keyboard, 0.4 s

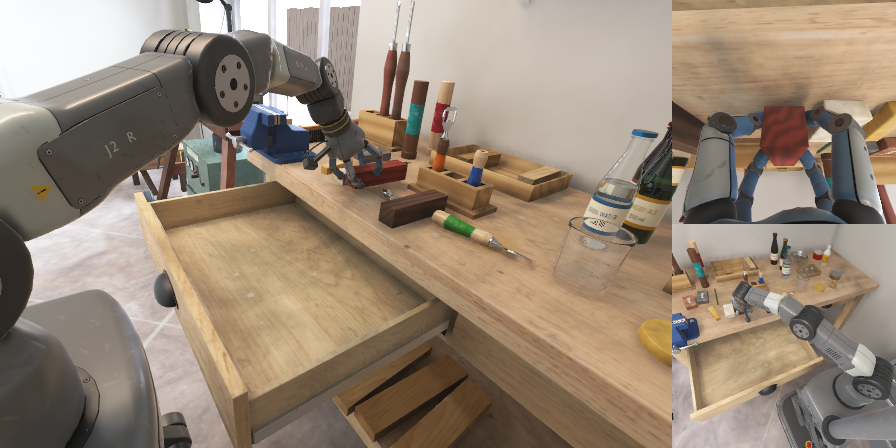R 74 254 719, 47 82 32, 9 -41 91, 52, tips 0 -32 122, 33 0 122, 0 33 122, -32 0 122. Camera 1177, 3 47 88, 100 -7 0

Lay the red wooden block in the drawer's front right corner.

> a36 r23 s43 e15 x15
